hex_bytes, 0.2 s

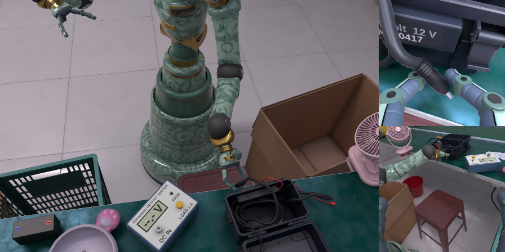R -302 583 789, 75 24 -62, -64 3 -77, 83, tips 0 -50 96, 0 49 97. L 135 809 406, 29 46 -84, -92 -10 -37, 4, tips 0 7 96, 0 -7 97. Camera 850, 1 80 60, 100 -1 0

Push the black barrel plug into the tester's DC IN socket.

8008008008008008000008008008008008008007ED7D085A8307FF7E3F6480080080080080F7FD
